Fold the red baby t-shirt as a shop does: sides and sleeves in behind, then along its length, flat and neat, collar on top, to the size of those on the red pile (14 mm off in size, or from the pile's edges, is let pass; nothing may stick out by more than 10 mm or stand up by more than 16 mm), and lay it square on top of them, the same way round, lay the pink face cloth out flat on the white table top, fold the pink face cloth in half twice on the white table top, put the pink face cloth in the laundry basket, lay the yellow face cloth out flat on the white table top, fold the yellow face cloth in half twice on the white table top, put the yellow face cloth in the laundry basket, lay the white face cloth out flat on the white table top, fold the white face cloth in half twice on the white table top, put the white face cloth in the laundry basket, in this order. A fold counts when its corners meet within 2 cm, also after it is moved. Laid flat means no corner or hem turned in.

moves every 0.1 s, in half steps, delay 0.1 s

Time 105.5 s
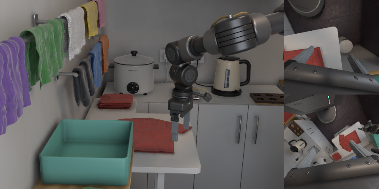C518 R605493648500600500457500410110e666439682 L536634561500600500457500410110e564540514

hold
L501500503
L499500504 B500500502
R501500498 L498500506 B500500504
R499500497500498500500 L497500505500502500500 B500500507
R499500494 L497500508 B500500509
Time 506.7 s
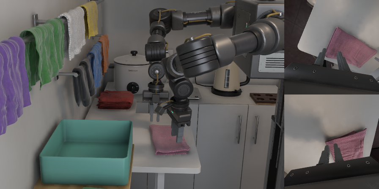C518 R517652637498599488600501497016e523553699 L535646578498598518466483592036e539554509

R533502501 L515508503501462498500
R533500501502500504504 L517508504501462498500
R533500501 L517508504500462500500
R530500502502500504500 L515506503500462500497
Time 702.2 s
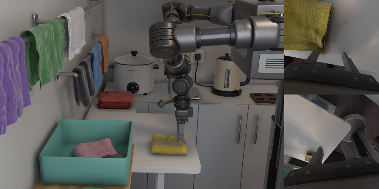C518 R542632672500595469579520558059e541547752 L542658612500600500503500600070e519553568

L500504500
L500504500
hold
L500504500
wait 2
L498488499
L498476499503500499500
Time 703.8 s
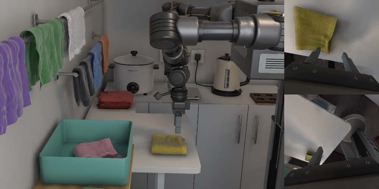C518 R542632672500595469579519558059e541547752 L538648607500600501503499600070e519544560

hold
hold
L486504478
L470508455
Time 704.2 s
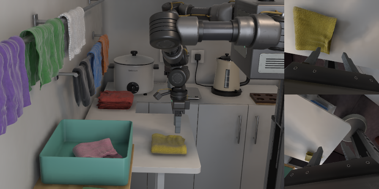C518 R542632673500595469579520558059e541547752 L538648607500600501503499600070e519544560

L460510438
L460512438e508498442
L459512440e511502439
L462510447e513514436
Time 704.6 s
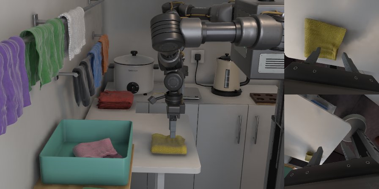C518 R542632672500595469579519558059e541547752 L531650597500600501503499600070e520544549

L476506464497500501500e510522454
L490502483e505516479
L498498499500500500500e501502496
hold
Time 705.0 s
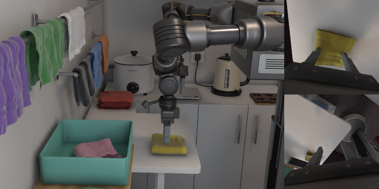C518 R542631672500595469579519558059e541547752 L526651590500600500503500600070e522546541

hold
L501500498
L501504498
L501508498
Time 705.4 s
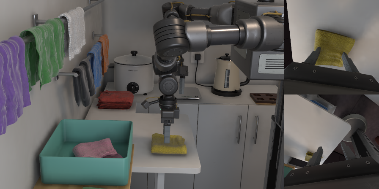C518 R542632672500595469579520558059e541548752 L526651590500600500503500600070e522546540

L500512500
L500512500
L500512500
L500512500499500502500
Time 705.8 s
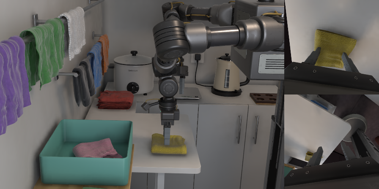C518 R542632672500595469579519558059e541548752 L526653590500600500503500600070e522548540

L500514500
L500514500
L500512500
L500512500
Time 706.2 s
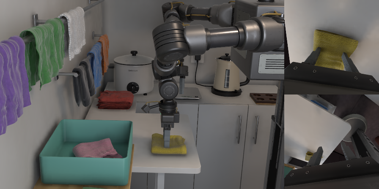C518 R542632672500595469579519558059e541548752 L526656590500600500503500600070e522550541

L500512500
L500514500
L500498500
hold
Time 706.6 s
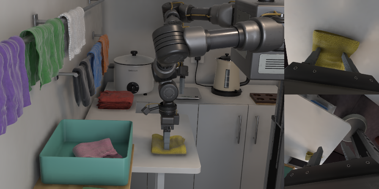C518 R542632672499595469579520558059e541548752 L526658590500600500503500600069e522552541

hold
hold
hold
hold
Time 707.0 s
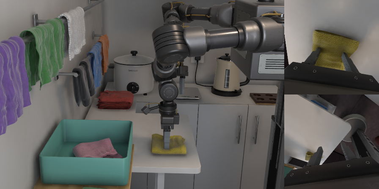C518 R542632672500595469579519558059e541548752 L526657590500600500503500600069e522551541

hold
L500502500
L500502500500504500500
L501502498500516500500
L501502496500530500500
L500502493500538500500
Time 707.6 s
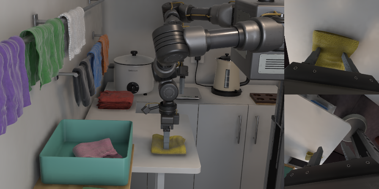C518 R542632672500595469579520558059e541548752 L526657590500600500509500600069e522551541

L498502489500540500500
L497502486500540500500
L498502482500540500500
L500502478500540500500
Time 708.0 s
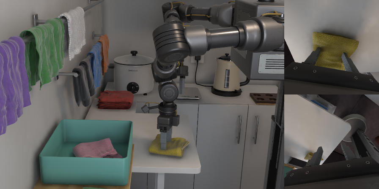C518 R542632672500595469579520558059e541548752 L526657588500600500536500593069e523550540

L500502476500540500500
L500504476500540500500
L498502474500538500500
L499502470500538500500
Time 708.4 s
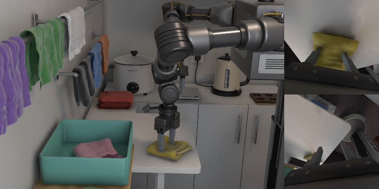C518 R542632672500595469579520558059e541548752 L526658584500600500559500581069e524549536

L498502467498540499500
L498502467500540500500
L498502467500540500500
L500504466500538500500
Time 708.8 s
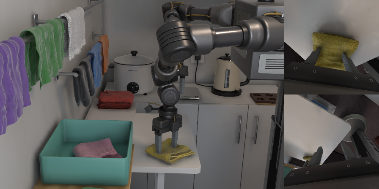C518 R542632672500595469579520558059e541548752 L525657578500600500578500562069e525548532

L500504466500538500500
L500502466500540500500
L498502464500540500500
L498502464498540499500
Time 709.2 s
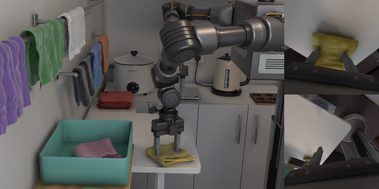C518 R542632672500595469579520558059e541548752 L525658571500600500592500539069e528547526

L498502467498538499500
L498502467500538500500
L498504467500538500500
L499504470500540500500
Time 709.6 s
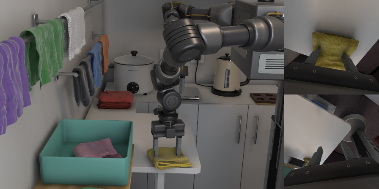C518 R542632673500595469579520558059e541548752 L525658565500600500599500514069e530545522

L499502473500536500500
L499502473500524500500
L500502476
L499504484
